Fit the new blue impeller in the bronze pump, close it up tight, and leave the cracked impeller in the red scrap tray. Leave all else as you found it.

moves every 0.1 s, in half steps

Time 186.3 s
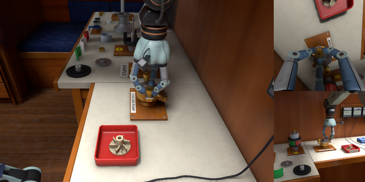C534 R510580372500600500434500575023t500479647i517509648m484510647e427490363

R500500500500558500500t500511496i487493493m511493494
R502500499500590500500t500512495i483492491m515491492
R500498500499604498500m514492492
R500498500499606498500t500511495
R500498500500608500500
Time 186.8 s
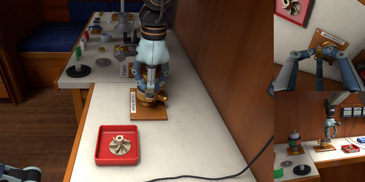C534 R510580372500600500516500599020t500481647i515509647m485509646e427490363

R500498500500606500500
R500498500500606500500
R500498500500608500500
R500498500500606500500
R500498500500606500500
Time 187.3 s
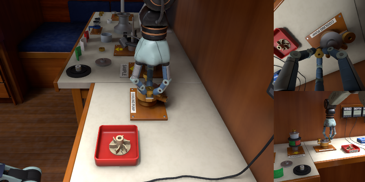C534 R510580372500600500592500539020t500481647i515509647m485509646e427490363

R500498500500606500500
R500498500500606500500
R498498501500606500500
R498498501498608501500
R500498500498608501500
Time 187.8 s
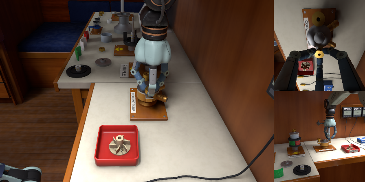C534 R510580372499600500581501442020t500482646i516509647m485510646e427490363

R500498500499608498500
R500498500499606498500t500509496i486494493m511492494
R500498500500608500500t500507496i488497494m508492495
R498498501500608500500t500508496i485499494m507488494
R498498501499606498500i484500494m507486494
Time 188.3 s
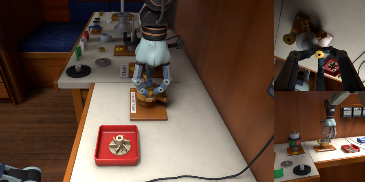C534 R510580372500600500494500400020t500482646i517505646m487513646e427490363

R498498501499608498500t500510496i482500493m508484493
R498498501500608500500i481500492m509483492
R498498501498608501500i481502493m507481493
R497498502498600501500i481504493m506479493
R497498502500562500500t500511495i482505494
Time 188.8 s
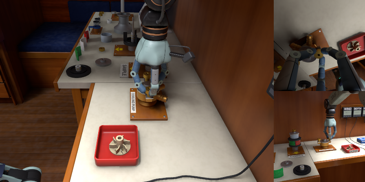C534 R510580371500600500415500447019t500482646i514505646m488515646e427490363

R497500507500524500500
R499500506
hold
Rt500513493i483495491m509477490
Rt500516492i481493489m511475487
R500500503502502499500m511474487
R501500504502512499500i481493489m510475488
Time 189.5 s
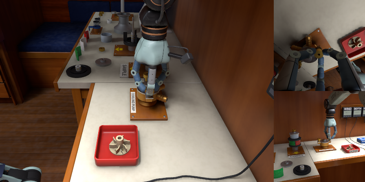C534 R510580372500600500413500451019t500482646i512510646m488513646e427490363

R501500504500522500500
R501500504500526500500
R501500504500526500500
R501500504500516500500
hold
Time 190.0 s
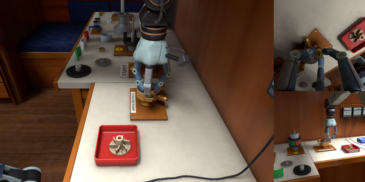C534 R510580372500600500405500469019t500481646i513509646m488513646e427490363

hold
R501500504500502500500t500513494i486495493m510482491
Rt500504498i495499498m503494498
R502498503t500499500i501501500m499500500
R502494503t500497500i502502500m496501500
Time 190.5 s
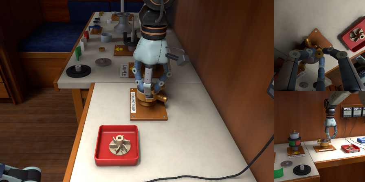C534 R510580372500600500405500470023t500480646i516510647m488515646e427490363

R500472503t500495500i503503499m494501500
R496446501t500486500i513508499m485504500
R484426499t500489500m486503500
R469414495i509505500m489501501
R448422493i504501500
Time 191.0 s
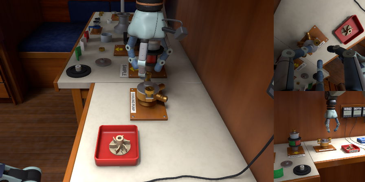C534 R505562372501600500405501470049t500467646i528517646m472517646e421483363

R434440493
R437462493i500499500
R449484494
R473496497
hold
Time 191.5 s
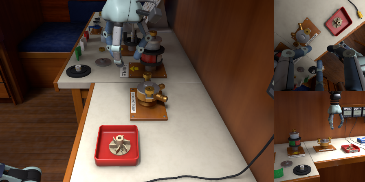C534 R492555370501600500405501470050t500467646i528516646m471517647e407471361

hold
hold
hold
hold
hold
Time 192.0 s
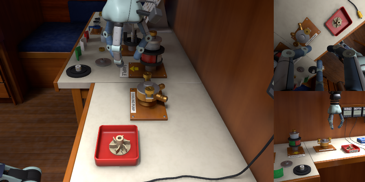C534 R493555370500600500405500470050t500467646i528516646m471517647e408471361

hold
hold
hold
hold
hold
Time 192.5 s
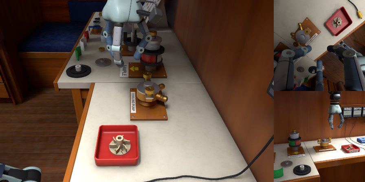C534 R493555370500600500405500470050t500467646i528516646m471517647e408471361

done
